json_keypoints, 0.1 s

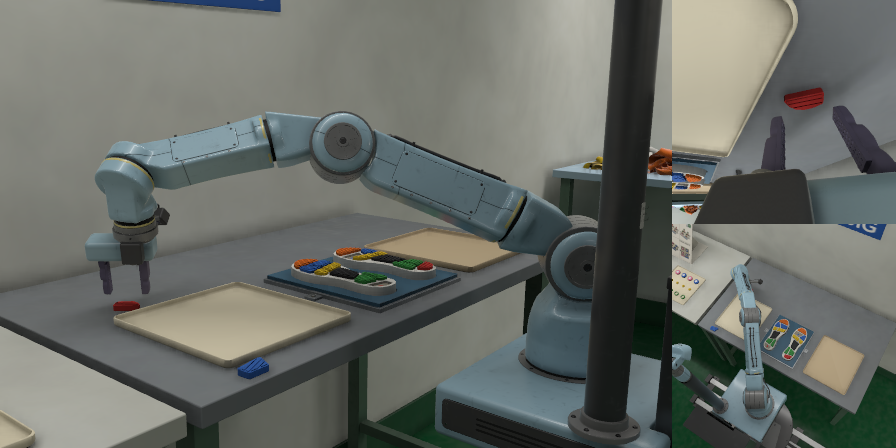R 619 415 40, 14 -16 -98, 74 67 0, 49. Base. Camera -365 1087 382, 63 -75 -20, -76 -65 0
{"arm": {"points": [602.5, 434.2, 157.6, 593.6, 392.3, 40.3, 645.0, 438.4, 40.3]}, "base": [0.0, 0.0, 0.000]}

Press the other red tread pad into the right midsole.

{"arm": {"points": [603.1, 433.8, 158.0, 594.3, 392.3, 40.6, 645.9, 438.3, 40.8]}}
